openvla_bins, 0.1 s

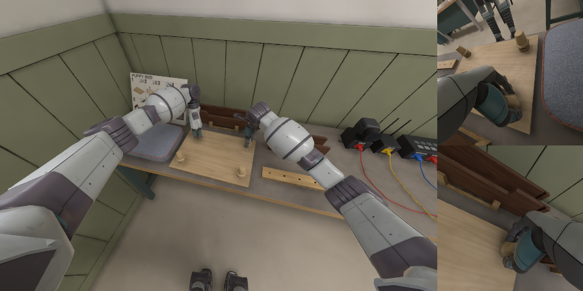R 175 -24 871, -12 82 56, 37 -49 79, 36, tips 20 31 153, 34 86 154, 9 88 155. L -150 -90 933, -10 42 90, -36 -86 36, 37, tips 32 -29 153, 34 -88 154, 6 -85 154. Base. Head 5 50. Camera 1526, 0 -64 -77

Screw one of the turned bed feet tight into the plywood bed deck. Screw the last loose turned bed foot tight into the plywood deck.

128 128 128 128 128 128 46 128 128 128 128 128 128 128 128 128 128 128 128 128 129 129 47 127 128 128 128 128 128 129 127 128 128 128 128 128 128
